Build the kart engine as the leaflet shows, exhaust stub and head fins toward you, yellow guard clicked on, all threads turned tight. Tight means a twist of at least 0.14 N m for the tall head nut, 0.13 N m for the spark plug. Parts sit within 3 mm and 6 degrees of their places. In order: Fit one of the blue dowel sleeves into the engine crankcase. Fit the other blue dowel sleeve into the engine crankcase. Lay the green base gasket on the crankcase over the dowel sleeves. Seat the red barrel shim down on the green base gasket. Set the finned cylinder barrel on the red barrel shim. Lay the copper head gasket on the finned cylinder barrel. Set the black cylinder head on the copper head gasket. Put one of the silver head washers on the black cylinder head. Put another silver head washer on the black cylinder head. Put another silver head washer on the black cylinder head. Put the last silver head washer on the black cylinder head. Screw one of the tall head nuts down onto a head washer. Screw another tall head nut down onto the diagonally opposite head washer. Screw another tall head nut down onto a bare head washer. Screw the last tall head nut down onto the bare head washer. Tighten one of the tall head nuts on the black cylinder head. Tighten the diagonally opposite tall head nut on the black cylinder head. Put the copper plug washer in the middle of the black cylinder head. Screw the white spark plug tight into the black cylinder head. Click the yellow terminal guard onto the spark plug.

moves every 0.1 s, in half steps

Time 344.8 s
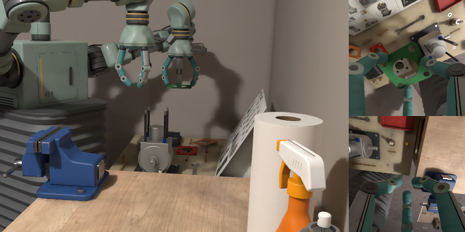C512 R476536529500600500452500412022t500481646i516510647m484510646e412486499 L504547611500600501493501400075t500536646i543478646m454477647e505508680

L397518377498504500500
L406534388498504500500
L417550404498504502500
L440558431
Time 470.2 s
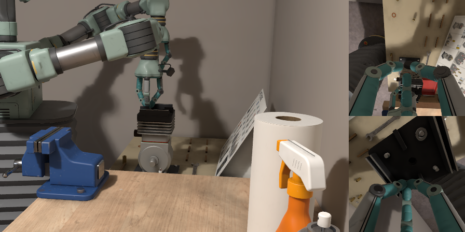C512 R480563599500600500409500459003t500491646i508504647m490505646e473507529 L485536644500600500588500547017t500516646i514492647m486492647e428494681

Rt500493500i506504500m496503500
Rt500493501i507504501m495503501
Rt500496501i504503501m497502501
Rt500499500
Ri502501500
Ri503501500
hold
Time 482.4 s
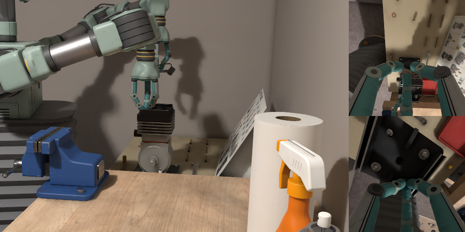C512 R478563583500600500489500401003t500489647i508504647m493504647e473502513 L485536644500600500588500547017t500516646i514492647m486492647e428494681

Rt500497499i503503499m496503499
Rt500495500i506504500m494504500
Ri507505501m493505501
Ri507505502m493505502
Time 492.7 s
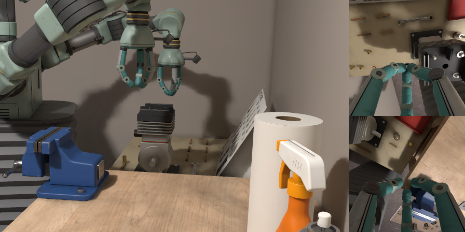C512 R476536529500600500489500401016t500484647i514509647m486508646e450490465 L498555612500600500523500403003t500510647i509495647m493496647e446500662

L480526383500578500500
L483520412500558500500
L488512447500536500500
hold
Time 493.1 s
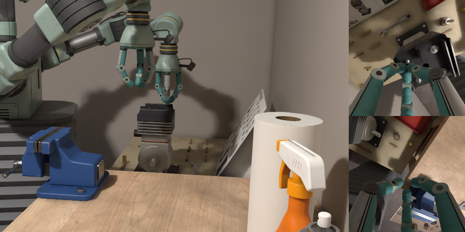C512 R476536528500600500489500401016t500484647i514509647m486508646e450490465 L496559598500600501491501400003t500510647i509495647m493496647e450501652

hold
hold
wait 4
L497498505
hold
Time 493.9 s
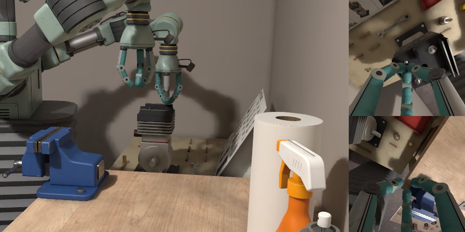C512 R476536529500600500489500401016t500484647i514509647m486508646e450490465 L496559597500600501489501401003t500510647i509495647m493496647e451501652

hold
hold
hold
L497508505498500500500
L497518507
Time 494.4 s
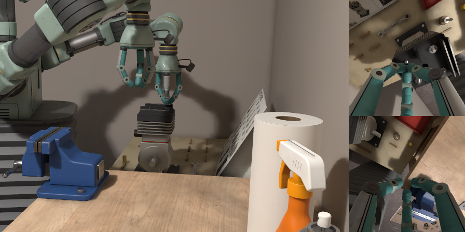C512 R476536528500600500489500401016t500484647i514509647m486508646e450490465 L496560598500600500489500401003t500510647i509495647m493496647e451501652

L497524507
L497524505
hold
L496508501
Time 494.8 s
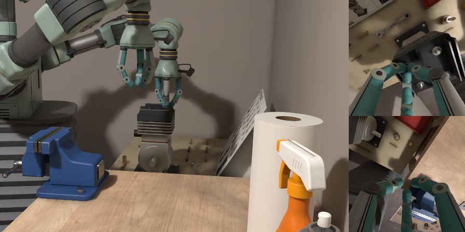C512 R476536529500600500489500401016t500484647i514509647m486508646e450490465 L496563598500600500489500401003t500510647i509495647m493496647e451504653

hold
hold
Lm512507492
Lt500494496i492505494m508505494
Lt500501499i499501498m500500498
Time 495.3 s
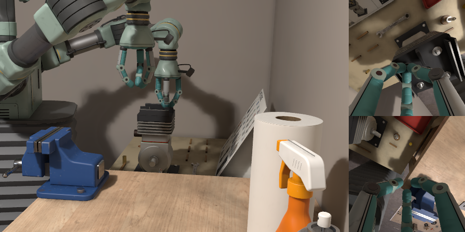C512 R476536529500600500489500401016t500484647i514509647m486508646e450490465 L496563598500600500489500401003t500509647i509495647m493495647e451504653

Lt500506499i504497499m494497499
Lt500507500i505497500m493496500
Li506496501m493496501
Li505496501m494496501
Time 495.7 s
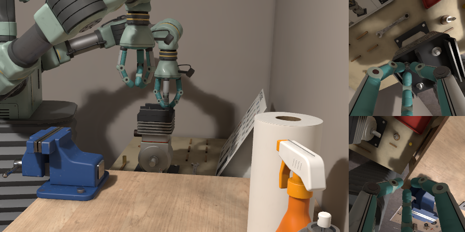C512 R476536528500600500489500401016t500484647i514509647m486508646e450490465 L496564598500600500489500401013t500516646i512493646m488494646e451504653

Lt500500501i504497501m495496501
Lt500499500
Li500499500
Li499501500m497496502
Li498501500
hold
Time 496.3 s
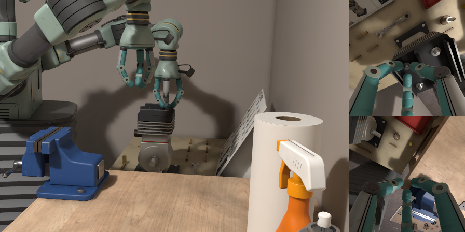C512 R476536528500600500489500401016t500484647i514509647m486508646e450490465 L496564598500600500490500401017t500516646i515492647m485493646e451504653

L497488505m498496502
L497468505
L482448512500492500500m498496502
L455436526500476498500
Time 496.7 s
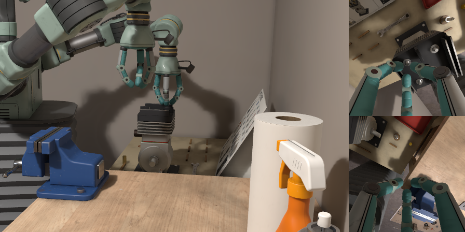C512 R476536529500600500489500401016t500484647i514509647m486508646e450490465 L495559599500600500491500400018t500516646i514492647m484490648e451502653

L419442542500456498500m501500500e461478566
L388464559500438500500m502502499
L370494570498422500500
L366528572498412500500m502502499
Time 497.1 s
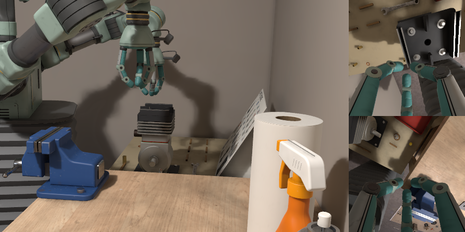C512 R476536529500600500489500401016t500484647i514509647m486508646e450490465 L479554607501600500524500403017t500516646i514492647m485491647e444499665

L377564566498406500500
L397598555500402502500
L421624542500404502500
L443642529500408502500
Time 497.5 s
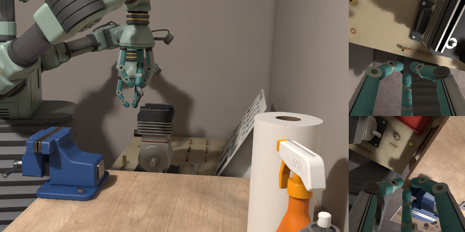C512 R476536529500600500489500401016t500484647i514509647m486508646e450490465 L464569616500600500568500427016t500516646i514492647m486492647e437510680

L457650520498414500500
L468650513498418500500
L475646509498422500500
L481640508500428500500
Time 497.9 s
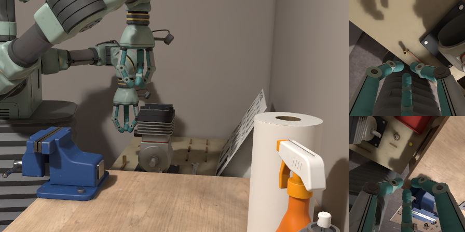C512 R476536529500600500489500401016t500484647i514509647m486508646e450490465 L459593618500600500593500463016t500516646i514492647m486492647e437528685

L487622505500436500500
L490600502500448500500
L494568501500464498500
L496538501
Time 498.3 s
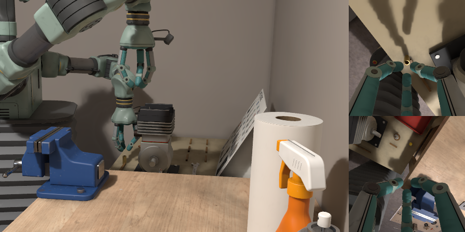C512 R476536529500600500489500401016t500484647i514509647m486508646e450490465 L458608619500600500599500489016t500516646i514492647m486492647e436542685

hold
hold
L498498498500498500500
hold
